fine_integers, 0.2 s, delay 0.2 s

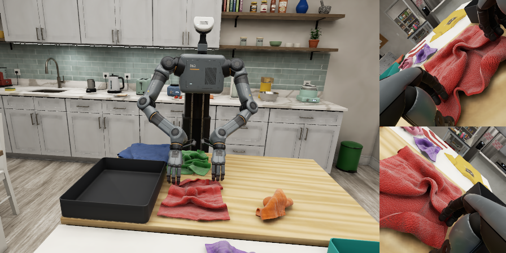R 595 -181 817, 4 -1 -100, 98 -18 4, 55, tips 17 11 124, 27 82 125, 6 83 125, -16 83 121. L 588 12 818, 11 0 -99, -98 18 -11, 31, tips 17 -23 123, 26 -70 124, 6 -71 124, -15 -71 121. Base. Camera 1638 -246 1388, -95 11 -28, 10 99 3
59528,-18067,81693,23886,19867,352,5537,1720,1073,12366,2678,8233,12488,560,8287,12450,-1579,8270,12105,58780,1175,81773,-19527,23461,-1121,3089,1671,-2317,12345,2567,-7048,12435,560,-7064,12435,-1473,-7098,12088,0,0,0

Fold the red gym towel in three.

60190,-17504,80819,23840,19845,388,5524,1680,1106,12365,2669,8240,12488,560,8235,12455,-1568,8251,12108,58904,1154,80893,-19527,23465,-1119,3109,1657,-2329,12352,2548,-7035,12417,560,-7111,12437,-1508,-7087,12092,14,0,-5
